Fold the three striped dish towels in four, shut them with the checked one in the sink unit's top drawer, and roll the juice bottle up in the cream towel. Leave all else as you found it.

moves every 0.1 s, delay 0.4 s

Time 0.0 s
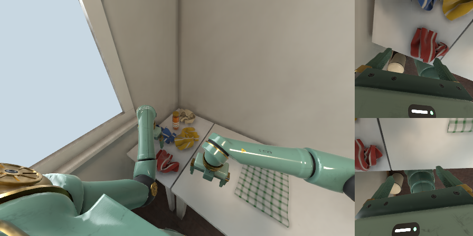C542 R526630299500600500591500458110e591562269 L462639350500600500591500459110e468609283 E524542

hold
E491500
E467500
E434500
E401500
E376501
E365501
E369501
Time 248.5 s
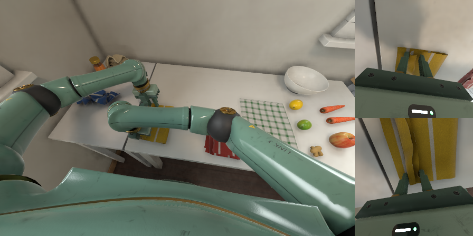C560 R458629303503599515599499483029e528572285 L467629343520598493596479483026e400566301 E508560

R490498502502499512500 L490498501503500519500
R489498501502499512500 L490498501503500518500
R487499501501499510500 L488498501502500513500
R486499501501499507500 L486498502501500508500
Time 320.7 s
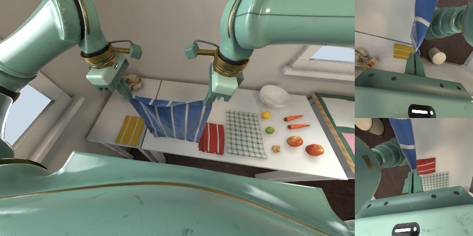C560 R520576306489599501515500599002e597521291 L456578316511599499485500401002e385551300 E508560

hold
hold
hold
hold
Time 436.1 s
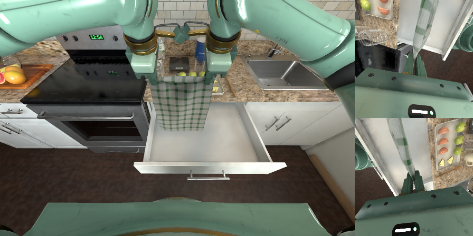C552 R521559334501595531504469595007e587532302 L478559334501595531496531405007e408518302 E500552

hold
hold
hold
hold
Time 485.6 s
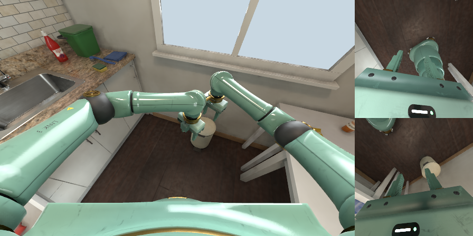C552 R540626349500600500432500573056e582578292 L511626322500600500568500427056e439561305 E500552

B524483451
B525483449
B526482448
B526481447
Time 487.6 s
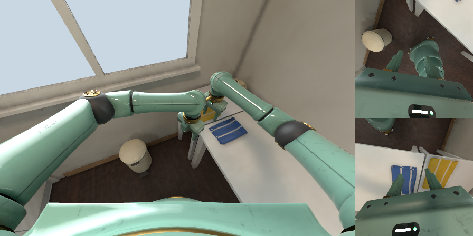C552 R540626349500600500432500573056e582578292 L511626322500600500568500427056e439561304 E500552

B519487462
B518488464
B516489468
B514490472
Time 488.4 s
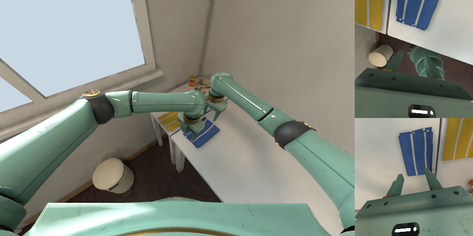C552 R540626349500600500432500573056e582578292 L511626322500600500568500427056e439561305 E500552

B506496488
B504497492
B502498495
hold
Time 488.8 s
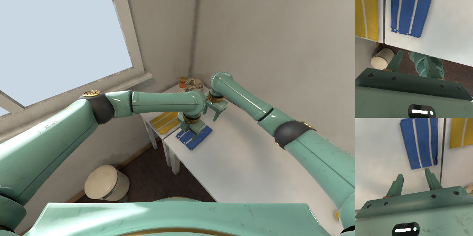C552 R540626349500600500432500573056e584578292 L511626322500600500568500427056e441561306 E500552

hold
hold
R502516501 L503516501
R505532503501500501500 L507532503501501501500
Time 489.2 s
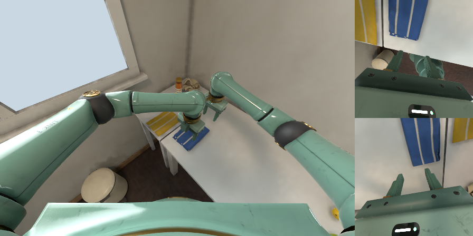C552 R540626349500600500432500573056e584578292 L511626322500600500568500427056e441561306 E500552

R506539504502501502500 L508539504502501502500
R506538504 L508537505
R506538503502501501500 L507538504502501501500
R506538503 L507538504
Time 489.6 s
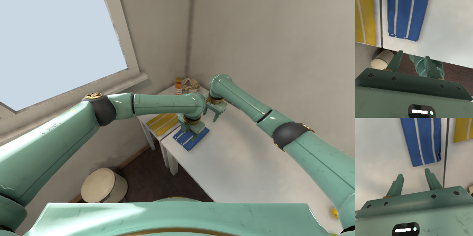C552 R541630350500600500432500573056e584579292 L512630322500600500568500427056e442563306 E500552

R506538504502500501500 L508538504502501500500
R506538504502500501500 L508537504502501501500
R504531503502500501500 L505531503502500501500
R500522501502500501500 L501522501502500500500
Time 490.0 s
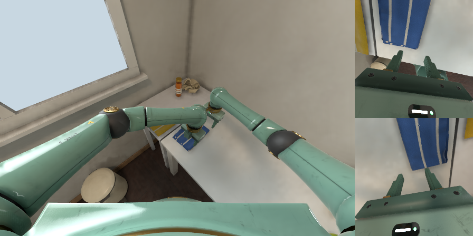C552 R543647352498600502433497574056e581585288 L515647324497600502567503426056e450572301 E500552

R499519500 L499519501502500500500
R498518501502500501500 L499518501
R499514501 L500514500
R500509500 L500509500501500500500
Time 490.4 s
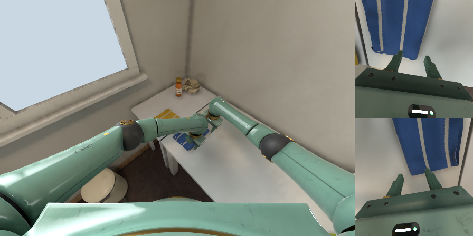C552 R545661353496600503433495574056e576589287 L517661326496600503567505426056e459579294 E500552

R500506500 L500506500
R500505500501501500490 L499505500501500501490
R498503502 L498503502
R497501503501500501488 L497501503502500501491
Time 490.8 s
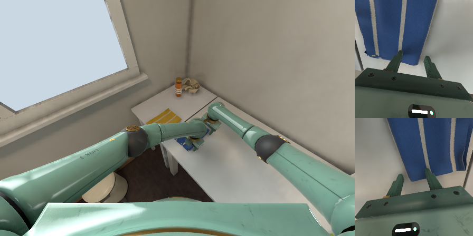C552 R544668353495600505433493574056e573590287 L517668326496600505567506426056e463582291 E500552

R495501505502500502500 L496501505502500501500
R496501505502500502490 L496501505502500501490
R496501504502500502500 L495502506502500502500
R496501504502500502492 L495501505502500502493
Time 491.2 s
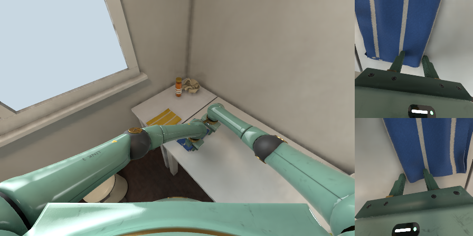C552 R544670354495600506433492574047e571590287 L517670327495600506567508426046e465582290 E500552

R497501504502500502500 L495502505502500502500
R497501504502500501492 L496502504501500501492
R497501504 L496502503
R497501504500500500493 L496502503500500500493
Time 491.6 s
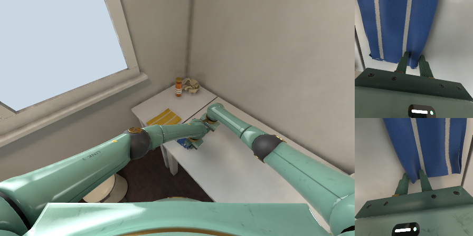C552 R542670356492599508434488574021e570590288 L515670329492599509567512426021e465582290 E500552

R496501505500500500493 L495502504500500500493
R495501504500500500494 L494502505500500500494
R497501503500500500494 L495502503500499500494
R499501502500500500494 L497502501500499500494
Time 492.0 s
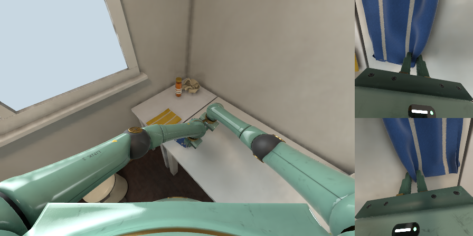C552 R541670357491599510434486573015e570590288 L514670330491599510566514426015e465582290 E500552

hold
hold
hold
hold
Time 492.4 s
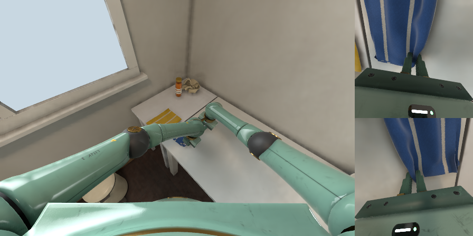C552 R540670359490599510433486573012e567589290 L513670332491599511567514427011e464582290 E500552

R500493500500499500506 L498494500499499500506
R500485500500498500500 L498486500499498500500
R501479500500497500506 L499480500500497500500
R500475499500497500500 L500475499500497500500e488488513
R500471499 L500471499
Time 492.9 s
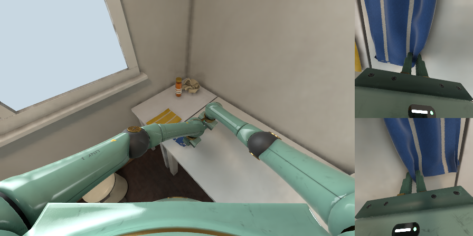C552 R540670359490599510433486573012e567589290 L513669332491599511567514427011e464582290 E500552

R500468500 L500468499
R500465500 L500465499
R500462500 L499462500
R498462498 L497462500
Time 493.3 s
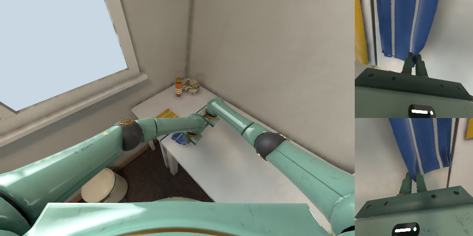C552 R540660359490599511431485570013e572588288 L512660332491599510570514430010e459579295 E500552

R497463496 L495463499
R495466493500505500500 L490466499500505501500
R492468490500511500500 L486468499500510501500
R490469487500513500500 L482469499500513501500
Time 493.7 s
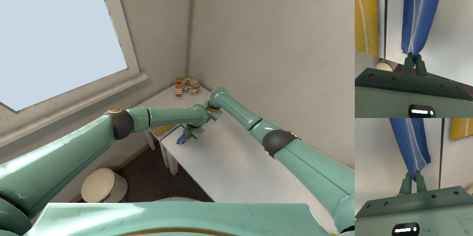C552 R540645359490599511431485570013e578586289 L512645332491599510570514430010e453572300 E500552

R489470485500513501500 L479470499500514501500
R488471485500513501500 L478471499500514501500
R488471485500514500500 L479471499501513502500
R487471484501514500500 L479471499501513502500
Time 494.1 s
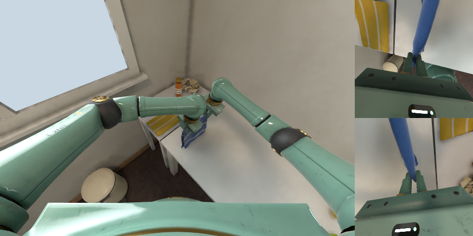C552 R537630355491599512438485577013e583583289 L508630331492599512562515423010e445565305 E500552

R486471483501514501500 L478471500500514501506
R485472481500515501500 L477472500500515501500
R483472480501517500500 L476472501501517501500
R481471479501518500500 L476472501501518500500
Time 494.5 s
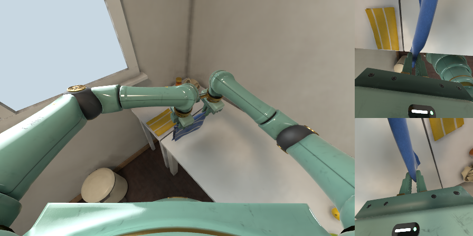C552 R533619350492599515452484586013e586580290 L500619331493599515548516414010e433558308 E500552

R479472478501518501500 L476472501501518500500
R479472478501518501500 L476473500501517501500
R481474479501517500500 L478475500502516501500
R489484486500511500500 L486484500501510501500
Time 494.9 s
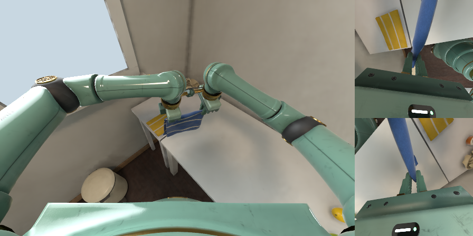C552 R526606341496598519476481595013e587574293 L489606332496598518524519405009e422551308 E500552

R496494495 L495494500500504500500
hold
hold
hold
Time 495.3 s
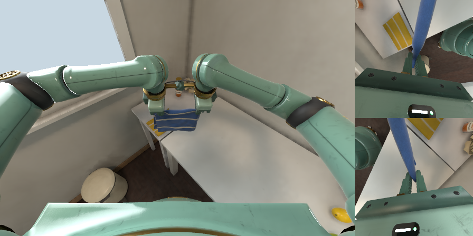C552 R518595332500598522500478598013e585562300 L479595332500598521500521402009e409546305 E500552

hold
hold
hold
hold
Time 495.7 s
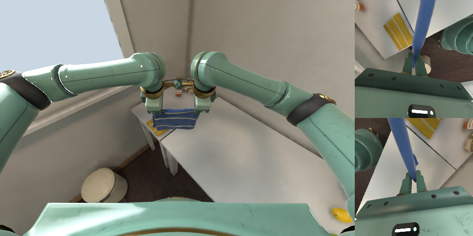C552 R517594332500598521501479598013e584559301 L479594332501598521499521402009e408545305 E500552

hold
hold
hold
hold
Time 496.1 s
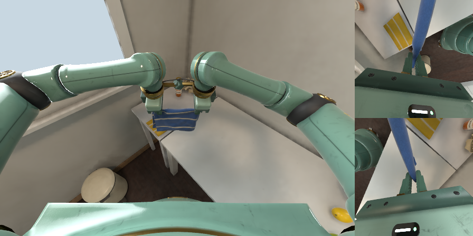C552 R517594332500598521501479598013e584559301 L479594332501598521499521402009e408545305 E500552

hold
hold
hold
B497501505
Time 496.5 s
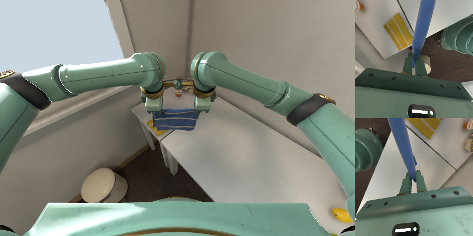C552 R517594332500598521501479598013e584559301 L479594332501598521499521402009e408545305 E500552

B493503513
B489505522
B484507531
B479509540
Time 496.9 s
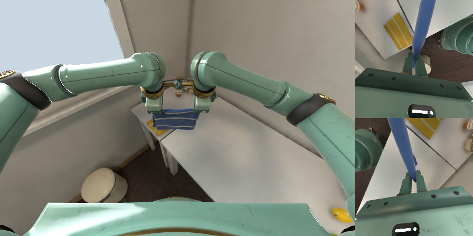C552 R517594332500598521501479598013e584559301 L479594332501598521499521402009e408545305 E500552

R499499498 B475510548
B472512555
B468513562
B465514567
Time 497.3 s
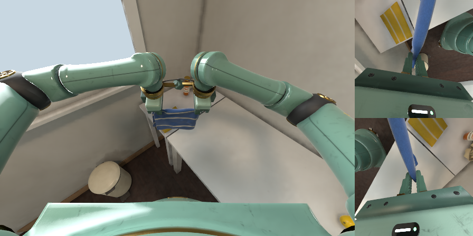C552 R517594332500598521501479598013e586559300 L479594332501598521499521402009e410545307 E500552

B462515573
B460516577
B457516580
B457516581
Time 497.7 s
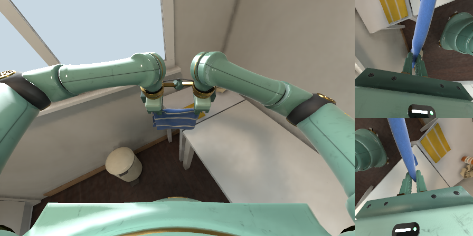C552 R517594332500598521501479598013e587559300 L479594332501598521499521402009e411545308 E500552

B456517584
B457516582
L500500499500500501506 B457516581
B458516580
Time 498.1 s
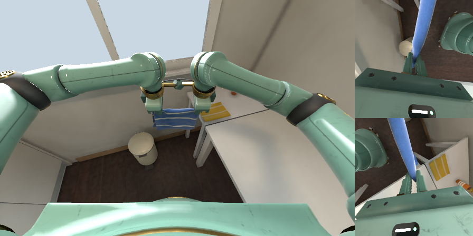C552 R517594332500598521501479598013e588559300 L479594332501598521499521402009e412545310 E500552

L501499499 B460516577
B462515573
B464514568
B467513562
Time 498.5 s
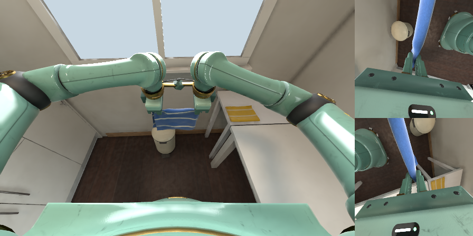C552 R517594332500598521501479598013e588559300 L479594332500598521498521402008e412545309 E500552

B471512555
B475510548
B480509540
B484507531
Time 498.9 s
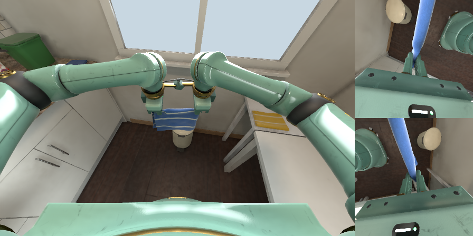C552 R517594332500598521501479598013e585559301 L479594332500598521498521402008e409545305 E500552

B488505523
B493503514
hold
B499503504
